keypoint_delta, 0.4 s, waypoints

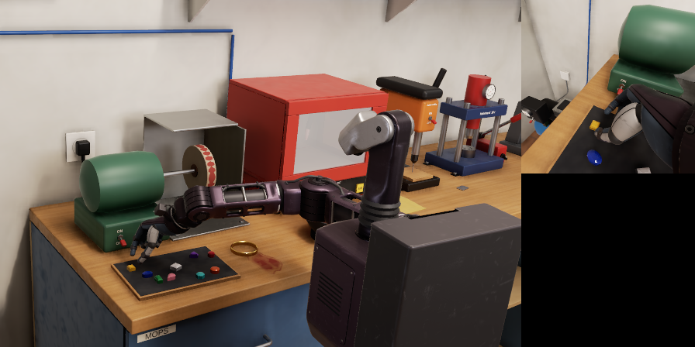R -225 689 1357, -41 87 -28, -56 0 83, 16, tips 13 19 105, 13 60 106, 5 36 63, -8 34 56, -18 33 50. Base. Camera 733, 3 33 94, 100 -8 0

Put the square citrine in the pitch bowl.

R488518492498500504503500496t500500500i500500500m500500500r500500500l500500500 B500500500
